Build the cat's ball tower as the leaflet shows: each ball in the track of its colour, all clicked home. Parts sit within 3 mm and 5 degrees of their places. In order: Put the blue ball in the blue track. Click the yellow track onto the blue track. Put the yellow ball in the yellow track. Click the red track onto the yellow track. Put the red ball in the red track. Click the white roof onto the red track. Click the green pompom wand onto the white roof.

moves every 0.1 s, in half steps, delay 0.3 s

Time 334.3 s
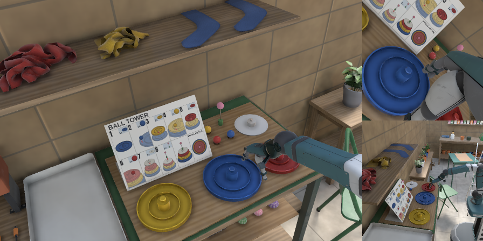C539 R549719446500600500453500588096t515488623i521606624m504606625e607649346

hold
B505500500
B518500500
B535500500
B545500500
B546500500
B537500500
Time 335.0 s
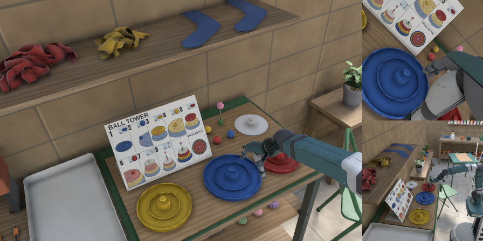C539 R546719452499600500453500588096t515488623i521606624m504606625e604649352

B521500500
hold
hold
hold
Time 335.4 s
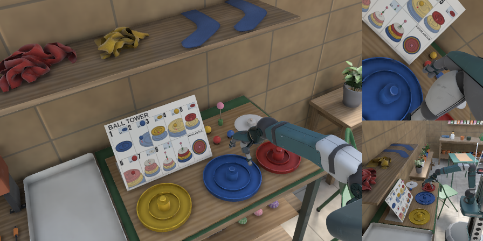C539 R539720466500600499453500588096t515488623i521606624m504606625e597649366

hold
R503504514498508504500t500501500i500499500
R505508526496516508500t500507502i500496501m500498500
R506514540495524512500t500503501i500497501m500496500
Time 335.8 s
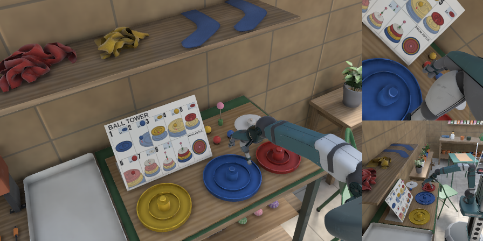C539 R539719466500600500453500588096t515488623i521606624m504606625e597649366

R508518548495528514500t500504501i500496501m500495500
R511518554495532516500t500501500i500498500m500501500
R511518558495532518500t500508501i500494501m500499500
R513520557497532518500t500503500i500497500m500495500
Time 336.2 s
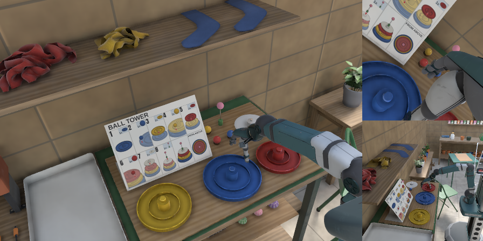C539 R540722473491600497467500595095t515492624i521602625m504603625e595650371

R513522557499532520500t500504500i500496500m500495500
R513522559501530520500t500502499i500497499m500495500
R513522561501530520500t500503500i500497500m500495500
R513522561501530522500t500503500i500496500m500495500
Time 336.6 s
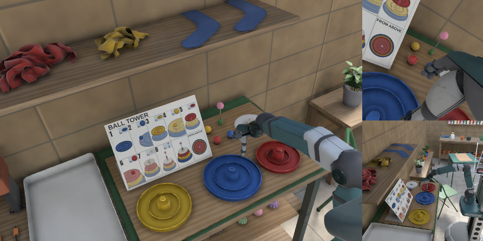C539 R541726485477597497490501600085t515498625i521596626m504599625e592652380

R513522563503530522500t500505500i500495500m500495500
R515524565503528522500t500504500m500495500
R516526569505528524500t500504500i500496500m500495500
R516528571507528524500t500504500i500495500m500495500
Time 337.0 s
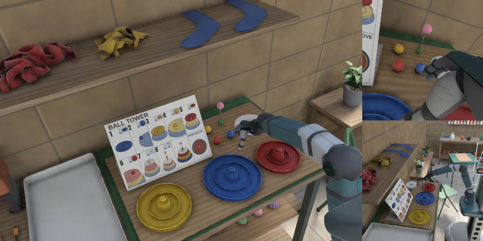C539 R543730498463593504512500599076t515502625i521591626m504594625e591655388

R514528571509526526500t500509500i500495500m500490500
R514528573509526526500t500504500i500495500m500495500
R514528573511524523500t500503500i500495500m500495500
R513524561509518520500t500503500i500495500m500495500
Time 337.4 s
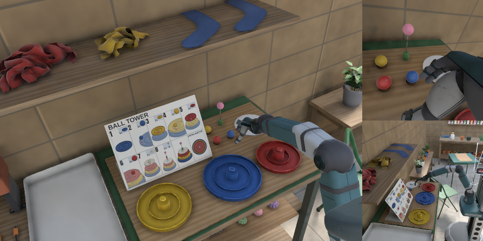C539 R544735511451586514529501596066t515506625i521586625m504588625e590658396

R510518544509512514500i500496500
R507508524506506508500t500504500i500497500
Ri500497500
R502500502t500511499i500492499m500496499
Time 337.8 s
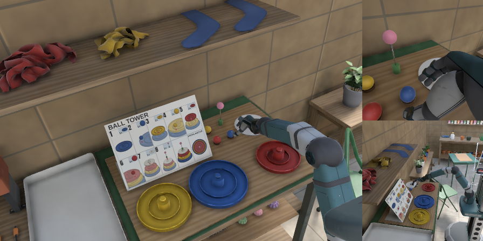C539 R546740526441576527543501590054t515512625i521580625m504580625e588665406

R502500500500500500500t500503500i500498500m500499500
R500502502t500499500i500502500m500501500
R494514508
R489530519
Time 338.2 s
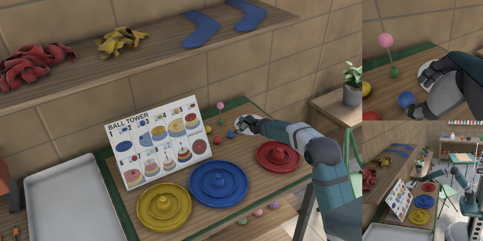C539 R547741528440574530545500589042t515519624i521574625m504577625e588666408

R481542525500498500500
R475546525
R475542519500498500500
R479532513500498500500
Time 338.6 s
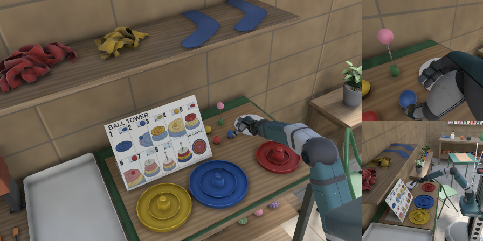C539 R544746531440574529544500590048t515516625i521578625m504578625e587670412

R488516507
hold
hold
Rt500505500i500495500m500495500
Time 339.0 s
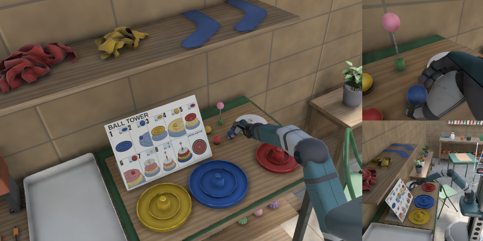C539 R540753534439574528543500590048t515515625i521578625m504578625e584675417

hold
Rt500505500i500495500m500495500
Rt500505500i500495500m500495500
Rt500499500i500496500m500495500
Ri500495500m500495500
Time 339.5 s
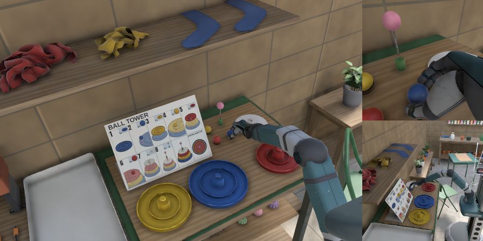C539 R540753534439574528543500590041t515518625i521574625m504575625e584675417

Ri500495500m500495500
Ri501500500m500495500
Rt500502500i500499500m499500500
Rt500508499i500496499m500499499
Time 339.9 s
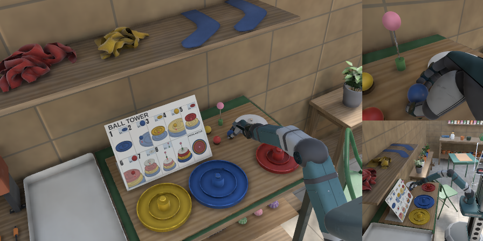C539 R540753534439574528543500590036t515519625i521570625m504569625e584675417

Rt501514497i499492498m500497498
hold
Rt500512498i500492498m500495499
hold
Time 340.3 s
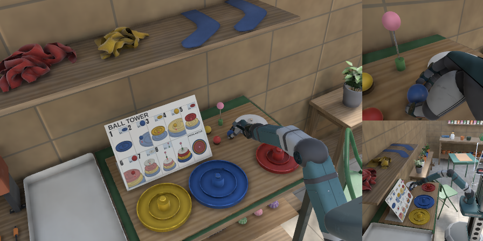C539 R540753534439574528543500590033t515520625i521568625m504568625e584675417

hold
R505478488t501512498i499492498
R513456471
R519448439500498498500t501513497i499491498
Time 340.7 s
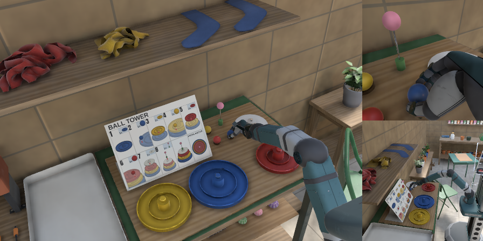C539 R540753534439574528543500590032t515521624i522568625m504567625e584675417

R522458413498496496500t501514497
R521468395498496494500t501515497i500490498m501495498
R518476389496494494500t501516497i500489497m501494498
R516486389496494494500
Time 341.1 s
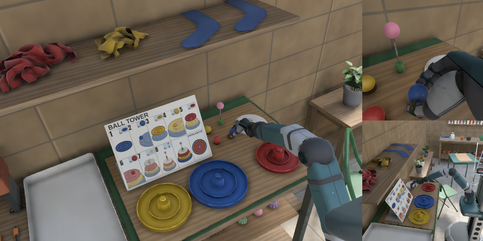C539 R543745525440575528542500591032t515521624i521567625m504567625e588665406

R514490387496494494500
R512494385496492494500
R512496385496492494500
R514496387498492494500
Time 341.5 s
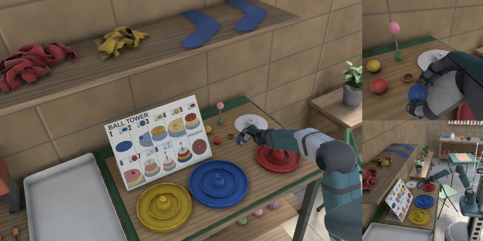C539 R548741502442577525539500592031t515521624i522567625m504567625e592654388

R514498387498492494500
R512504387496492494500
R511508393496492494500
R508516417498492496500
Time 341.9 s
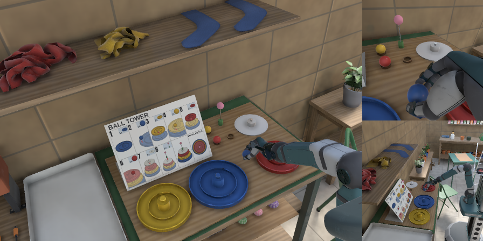C539 R551739479443580521534499594031t515521624i522567625m504567625e598649369

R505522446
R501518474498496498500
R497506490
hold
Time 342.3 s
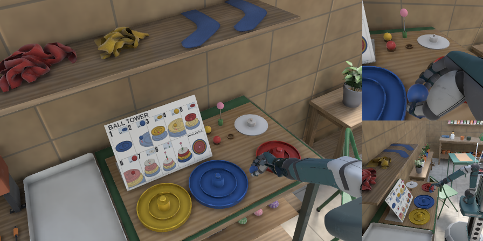C539 R554741460444581518530499596031t515521624i522567625m504567625e602648357

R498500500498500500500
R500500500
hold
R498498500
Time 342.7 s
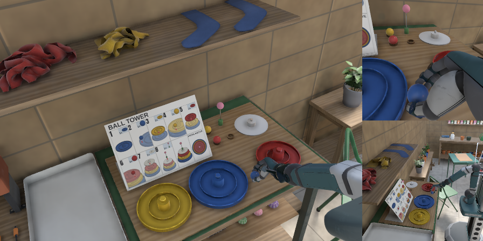C539 R554743457445582516528500596031t515521624i522567625m504567625e603648355

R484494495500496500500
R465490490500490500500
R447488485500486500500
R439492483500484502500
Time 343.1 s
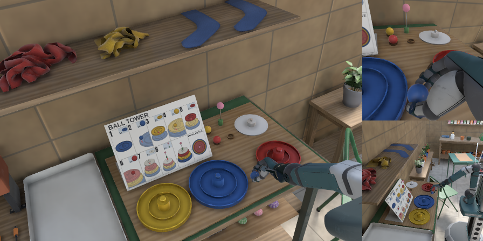C539 R554743457445582516528500596031t515521624i522567625m504567625e603648355

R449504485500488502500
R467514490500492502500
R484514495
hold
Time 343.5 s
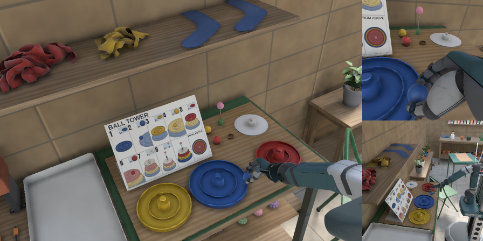C539 R543741454443582511519500598031t515521624i522567625m504567625e602648356

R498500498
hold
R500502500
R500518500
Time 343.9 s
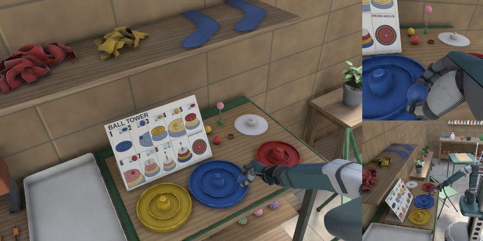C539 R540743453443582509516500599031t515521624i522567625m504567625e601648358

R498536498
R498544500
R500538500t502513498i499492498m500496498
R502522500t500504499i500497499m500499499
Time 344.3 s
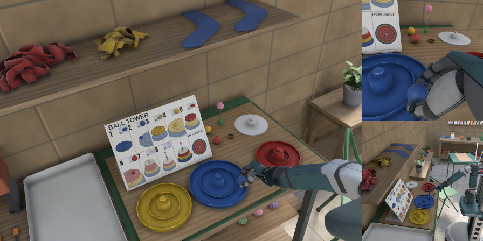C539 R540746453443581509516500599031t515521624i522567625m504567625e601648359

R500508500t500499500i500501500m500501500
Rt500497500i500503500m500503500
Rt500495500i500505500m500505500
Rt500494500i500509500m500510500
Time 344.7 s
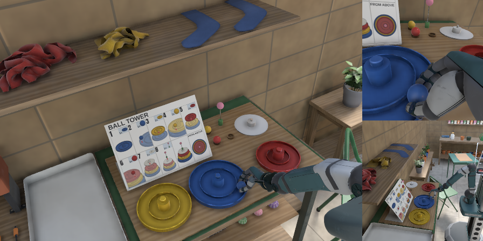C539 R540752453443581509516500599033t515519624i522568625m504567625e598648365

Rt500498500i500507500m500508500
Rt500501500m500504500
Ri499501500
Rt500502500
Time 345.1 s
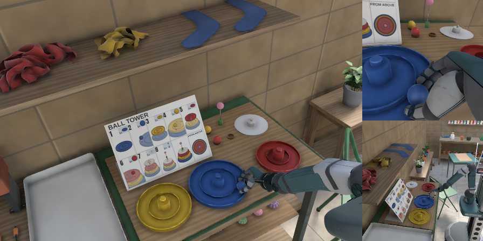C539 R540752453443581509516500599046t515514624i522575625m504575625e598648365

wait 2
R500476498
R494450494500498500500t500499500i500501500m500501500
R465438488500490500500
R433444483500484502500t500498500i500502500m500502500
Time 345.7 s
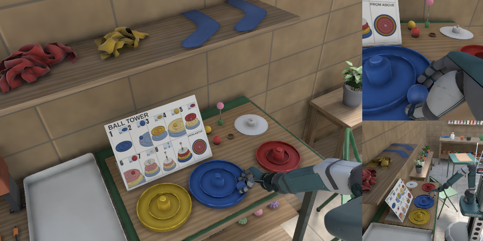C539 R540751453443581509516501599045t515517624i521577625m504577625e598648363

R409458483500480504500
R397470479500478504500t500498500i500502500m500502500
R391482477500478504500
R389490478500480504500t500498500i500502500m500502500
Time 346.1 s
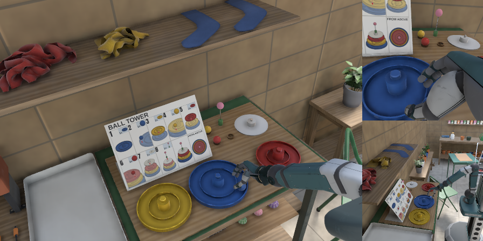C539 R531740450442581505509500600048t515515624i521578625m504578625e601648358

R389494476500480504500
R389496476500482504500t500498500i500502500m500502500
R389496476498482504500
R389498478498484504500t500498500i500502500m500502500
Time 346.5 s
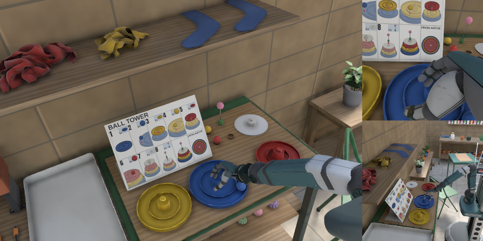C539 R509737446440580496494500600052t515514624i521580625m504580625e596648363

R391498477500484506500
R397498477500486506500t500498500m500502500
R415498480500490504500i500501500
R439498487500492502500
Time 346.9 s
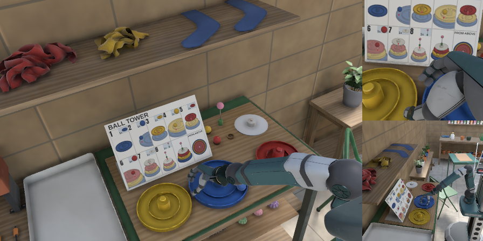C539 R484736441439578487480500598056t515512624i521582625m504582625e583651372

R466500492500496502500
hold
hold
hold
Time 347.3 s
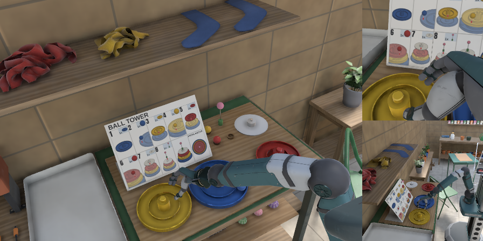C539 R471735438439578484474500597058t515510624i521583625m504584625e576654375

R484514499500498500500
R468532498500496500500
R456550498500496500500
R458556496500496500500
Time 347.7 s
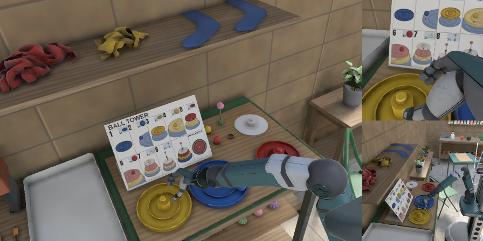C539 R469736437439577483474500596058t515510624i521583625m504584625e575655375

R468552494500496502500
R480542495
R492524496
hold
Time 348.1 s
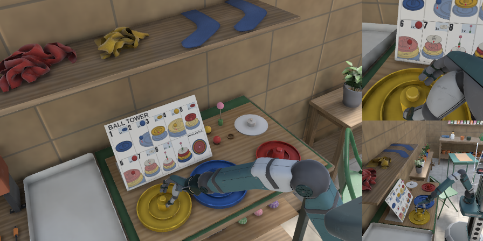C539 R461747436439577481471500596058t515510624i521583625m504584625e566660380

R500500500
Rt500505500i500495500m500495500
hold
Rt500505500i500495500m500495500
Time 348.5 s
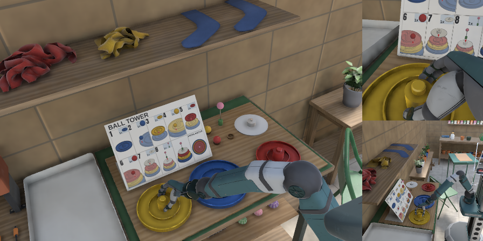C539 R460750436439577481470500595058t515510624i521583625m504584625e564661381

Rt500504500i500495500m500495500
Rt500504500i500495500m500495500
Rt500499500i500495500m500495500
Ri500495500m500499500
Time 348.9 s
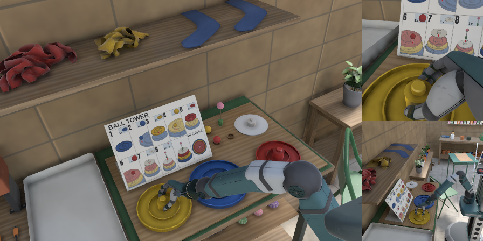C539 R460750436439577481470500596047t515515624i521577625m504578625e564661381

Rt500508499m500498499
Rt502526495i500487497m500494498
Rt503540488i499479494m500489497
Rt504541486i499475492m500487496
Rt504541485i499473491m500484495
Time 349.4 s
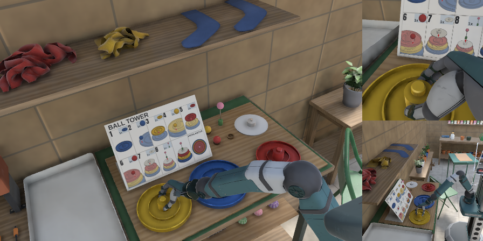C539 R460750436439577481470500596042t515517624i521573626m504574625e564661381

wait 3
R506474502
R514448505500502498500
R539430518500506500500
R566430529500510500500
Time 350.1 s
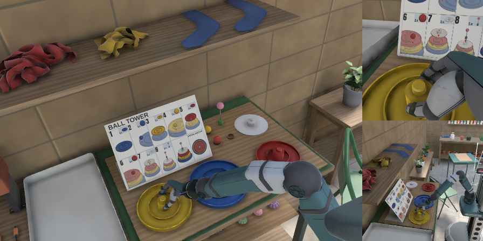C539 R460750436439577481470500595040t515519624i521573625m503574625e565660380

R584442536500512498500
R594456539500514498500
R600474543500516498500
R604484547500518498500
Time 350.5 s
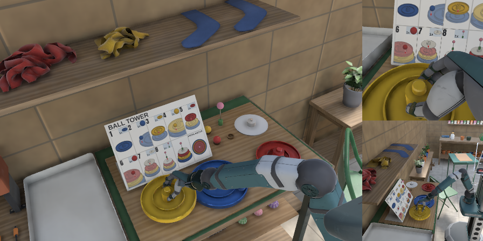C539 R467738439438577484474500597040t515519624i521573625m503574625e573656377

R604490547500520498500
R604496547500520498500
R604502547500520496500
R600506545500520496500
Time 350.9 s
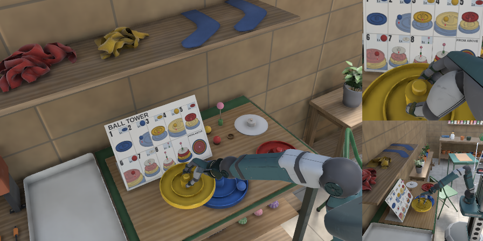C539 R490731449438578492488500599040t515519624i521573625m503574625e587651371

R582506536500516498500
R561504527500512498500
R535502516
R516502507
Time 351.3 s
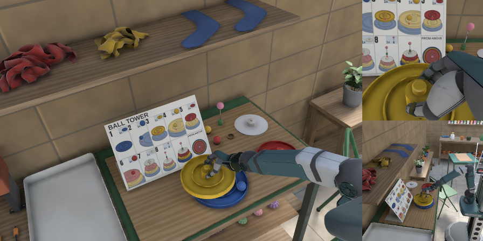C539 R510731458438579501502500600040t515519624i521573625m503574625e593649368

hold
R502500502500500500500
hold
hold
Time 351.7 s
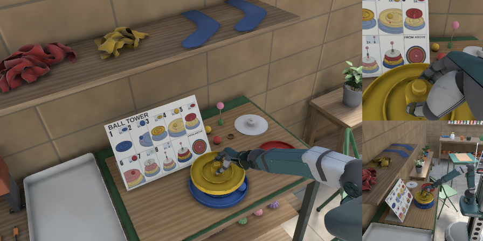C539 R516732461439579503506500600040t515519624i521573625m503574625e594649368

R502506500500502504500
R504514500500504506500
R504520500
R502520502500502502500
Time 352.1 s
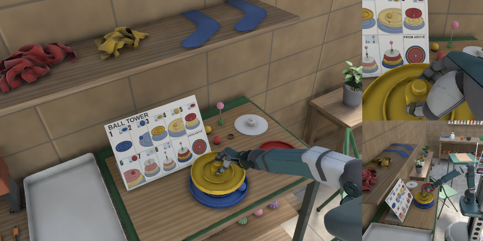C539 R516732461439579503506500600040t515519624i521573625m503574625e594649368

R500522500
R500520500
R500512500
hold
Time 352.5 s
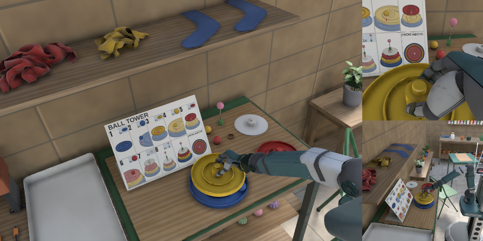C539 R516736461437578505508500600040t515519624i521573625m503574625e593650370

hold
R500510500
R500518500
R500524500
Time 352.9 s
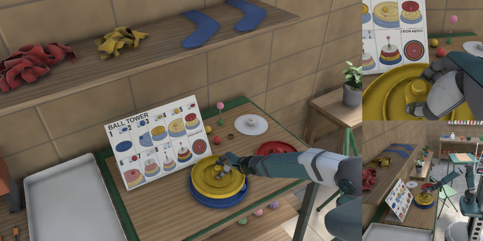C539 R516738461437577505508500600040t515519624i521573625m503574625e592650371

R500528500
R500528500
hold
R500526502
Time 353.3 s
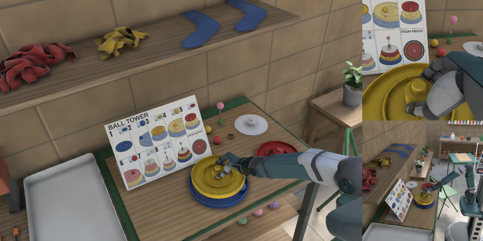C539 R517739461436577506508499600040t516519624i522572625m504574624e592650371

hold
R500524502
R500510502
R500494502
R500492502
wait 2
